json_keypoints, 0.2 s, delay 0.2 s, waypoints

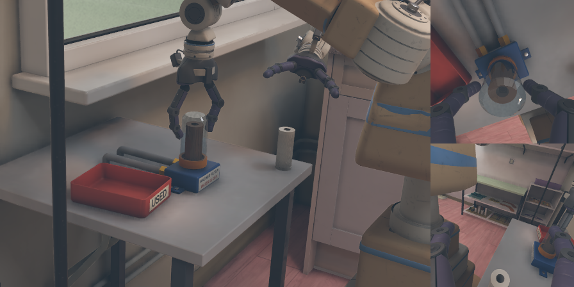R 327 -105 195, -33 94 -11, 92 34 18, 126, tips 0 -74 146, 0 74 147. L 459 97 117, 0 0 -100, -33 -95 0, 58, tips 0 37 145, 0 -37 147. Base. Camera -257 1225 585, 48 -81 -35, -85 -53 6
{"right": {"points": [366.4, -217.8, 208.2, 259.5, -130.4, 182.1, 394.1, -80.1, 208.2], "thumb": [0.0, -74.4, 146.1], "index": [0.0, 73.6, 146.7]}, "left": {"points": [458.3, 96.8, 237.5, 445.9, 60.2, 117.4, 471.2, 133.7, 117.5], "thumb": [0.0, 36.9, 145.5], "index": [0.0, -37.4, 146.9]}, "base": [0.0, 0.0, 0.000]}

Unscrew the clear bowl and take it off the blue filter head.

{"right": {"points": [366.4, -218.1, 208.3, 259.5, -130.8, 182.0, 394.1, -80.4, 208.2]}, "left": {"points": [458.8, 97.2, 237.2, 425.7, 77.5, 117.1, 492.2, 117.4, 117.3], "thumb": [0.0, 36.4, 145.5], "index": [0.0, -37.3, 147.0]}, "base": [-0.2, -0.1, 0.000]}
